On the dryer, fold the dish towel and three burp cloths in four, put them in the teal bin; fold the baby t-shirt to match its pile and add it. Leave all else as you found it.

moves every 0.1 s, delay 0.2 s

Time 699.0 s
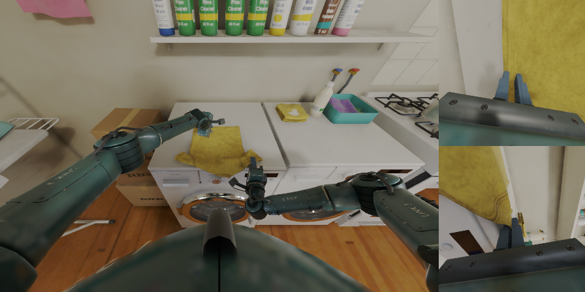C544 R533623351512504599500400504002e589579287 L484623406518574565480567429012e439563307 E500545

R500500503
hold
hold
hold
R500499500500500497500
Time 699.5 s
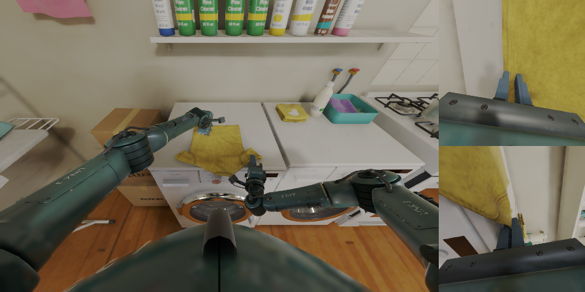C544 R533623353511504599500400504002e588578288 L484623408518574565480567429012e444563306 E500545

R499498499500499495500
R499497499500499493500
R499496499500499492500
R499496499500499491500
R499496499500499491500
R499496499500499490500
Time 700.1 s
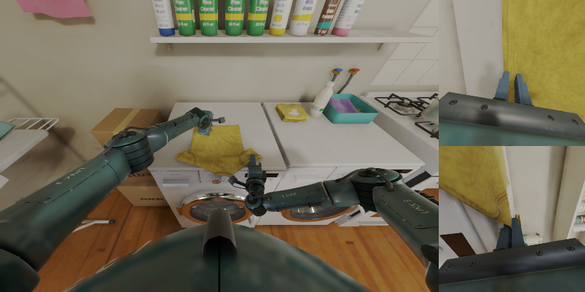C544 R532622353511503599490401504002e588577289 L484623408518574565480567429012e444563306 E500545

R498495499500499489500
R498494499500499488500
R498494499500499487500e497493506
R497494499500499487500e497492507
R496493499500499486500
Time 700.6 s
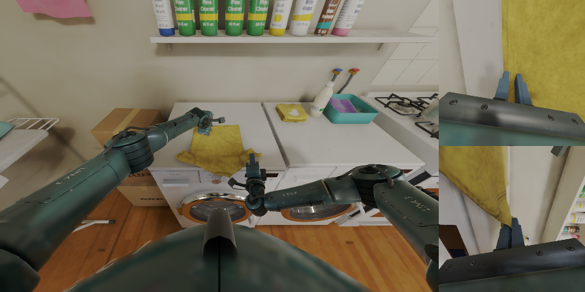C544 R531619352509501600471404504002e588575290 L484623408518574565480567429012e444563306 E500545

R495493499499499486500
R495492499499499485500
R494492499499499485500
R494492499499499485500
R493492500499499484500
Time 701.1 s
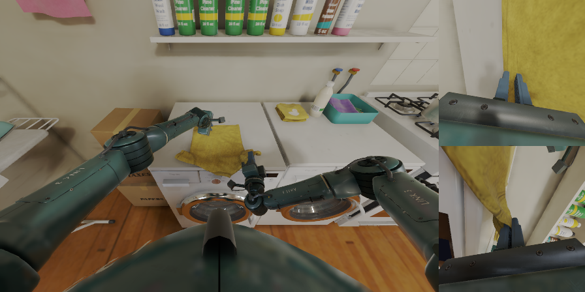C544 R529615351508500600448415504002e587571293 L484623408518574565480567429012e444563306 E500545

R492492500499498483500
R491492500499498483500e498497502
R490493499499499483500
R490493499499499483500
R489493500499498482500
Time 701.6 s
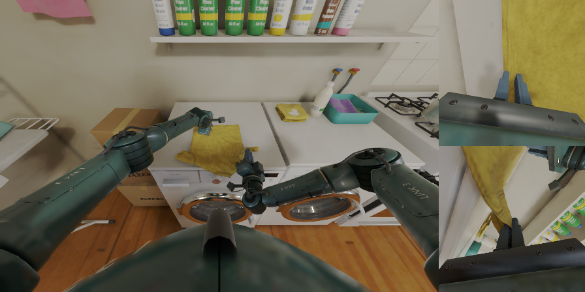C544 R525611351505500600425434504002e585568295 L484623408518574565480567429012e444563306 E500545

R488494500499498482500e493496505
R487495500500499482500e493502502
R485496500500499482500e490502503
R485497500500498481500
R485497500500498481500
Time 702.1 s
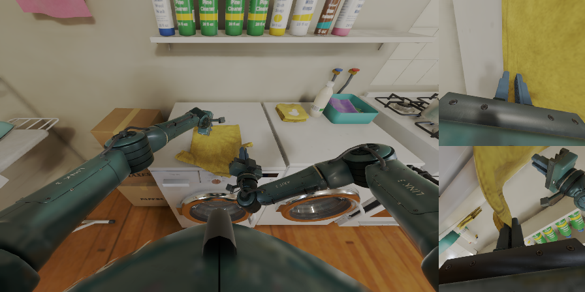C544 R519608351503500600408461503002e582567298 L484623408518574565480567429012e444563306 E500545

R485497500499499481500
R484499500499499481500e487499505
R485502500500498481500e489505502
R486504500500498482500
R486504500500498482500
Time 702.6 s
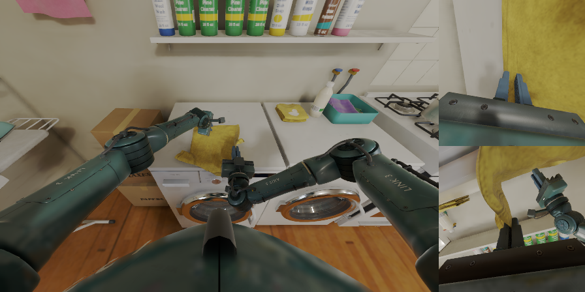C544 R511606351501500600400495501002e575565301 L484623408518574565480567429012e445563306 E500545

R486504500500498482500e487502502
R487505501500499482500e490507499
R488506500500499482500
R489507500501498482500
R490507500501498482500e491504500
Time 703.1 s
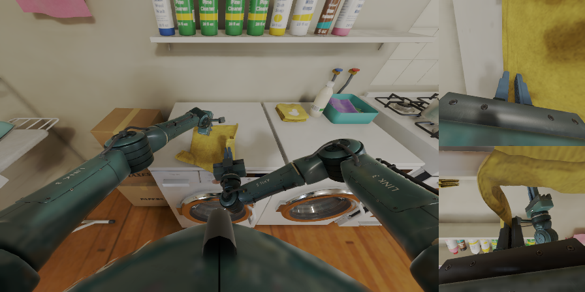C544 R504608351498500600404528498002e569567302 L484623408518574565480567429012e444563306 E500545

R491508501500498482500e493508498
R492508500500499483500
R492508500501499484500
R493508500501499484500e493504499
R494508501501498484500e497508497
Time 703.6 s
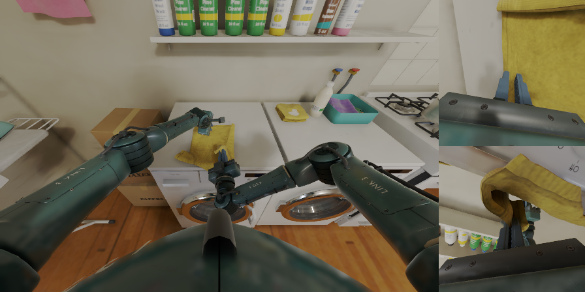C544 R499612351496500600418557497002e563569302 L484623408518574565480567429012e444563306 E500545

R495508500500498485500e496505498
R495507500501499485500
R495507500501499486500
R496507500500499486500e496503499
R496506500499499487500e501506497
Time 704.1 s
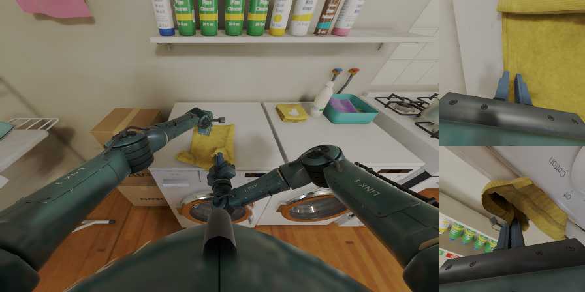C544 R495616351494500600438578496002e560571302 L484623408518574565480567429012e444563306 E500545

R497506500499499487500e501504498
R498505501500498488500
R498505501500498489500
R498505501499499490500
R498504500499499490500
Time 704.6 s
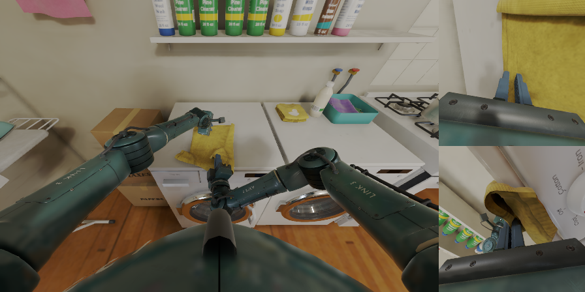C544 R494619351492502600458591495002e559573301 L484623408518574565480567429012e444563306 E500545

R498504500499499491500
R499504500499499492500e500502499
R499503501500499493500e503505498
R499503501500499494500
hold
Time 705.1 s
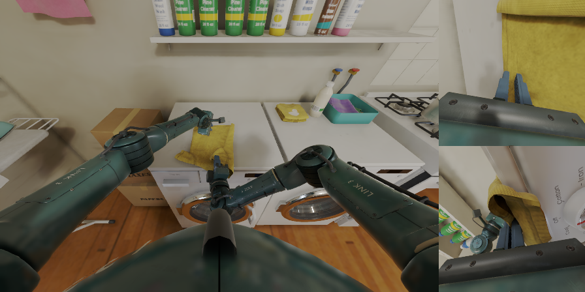C544 R493621351491505599474596493002e557572302 L484623408518574565480567429012e444563306 E500545

hold
hold
hold
R500500498
R500500496
R499501495
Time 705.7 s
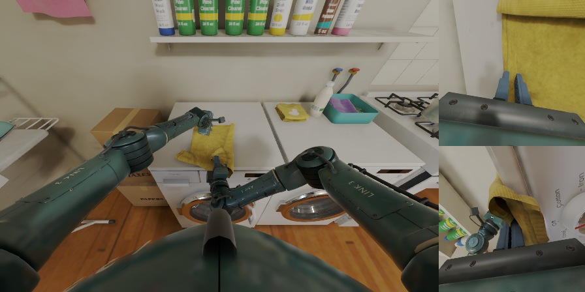C544 R492622351490505599479598493002e558572301 L484623408518574565480567429012e444563306 E500545

R499501494
R498500493500500499500
R499500493
R499500494
R499500496
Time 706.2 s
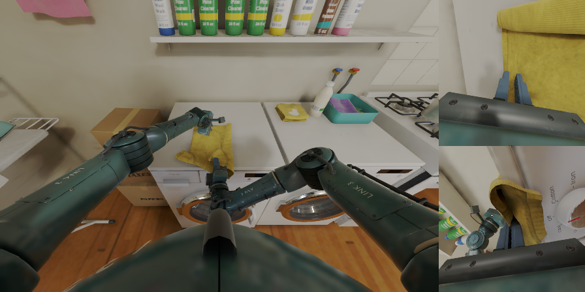C544 R492622349490505599480598493002e557573301 L484623408518574565480567429012e444563306 E500545

hold
hold
R500501500
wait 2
R500500500
R500500500500500500510
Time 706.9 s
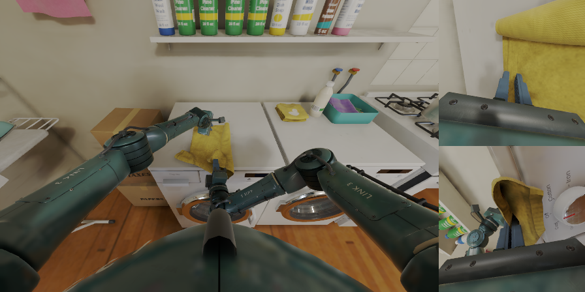C544 R492622347490505599480598493002e557573301 L484623408518574565480567429012e444563306 E500545

R500499500500500500505
R500499500500500500503
hold
R500499500499500500507
R500499500
R500501501500500499500
